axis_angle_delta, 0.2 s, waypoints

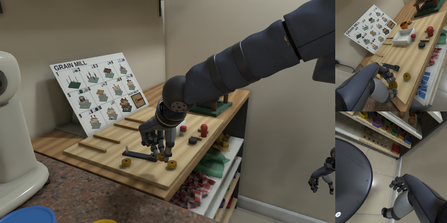R 96 -290 488, -37 0 -93, 93 0 -37, 60, tips 15 9 125, 21 84 126, 4 85 125, -12 85 122, -28 87 109. L 275 609 980, 0 0 -100, -99 17 0, 19, tips 15 -30 124, 24 -64 125, 6 -65 125, -10 -42 56, -22 -42 51. Camera -155 956 1308, 71 -61 -35, -65 -76 -1

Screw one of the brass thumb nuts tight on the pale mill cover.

right position: 0.0 0.0 0.0; gripper: 6.0; thumb: 0.0 0.0 0.0; index: 0.0 -0.1 0.0; middle: 0.0 -0.1 0.0; ring: 0.0 0.0 0.0; little: 0.0 0.0 0.0
left position: 0.8 -1.6 2.5; gripper: 0.5; thumb: 0.1 -1.5 -0.4; index: -0.1 0.7 -0.2; middle: -0.1 0.8 -0.3; ring: 0.0 0.0 0.0; little: 0.0 0.0 0.0
